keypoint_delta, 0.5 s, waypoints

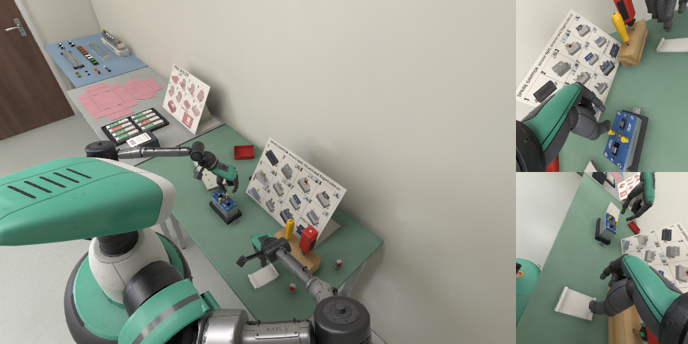R -4 914 515, 1 100 0, -37 0 93, 32, tips 15 12 125, 15 75 126, 6 44 75, -10 40 66, -21 39 59. L -128 877 793, 0 100 1, -100 0 6, 9, tips 14 -29 124, 15 -64 125, 6 -44 74, -10 -40 66, -22 -39 60. Base. Camera 1036, -1 70 72, 100 1 0

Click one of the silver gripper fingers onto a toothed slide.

R567515458508499525490499476t500510500i500492499m500500500r500501500l500500501 L500500500505500500496500500t500500500i500500500m500500500r500500500l500500500 B500500500
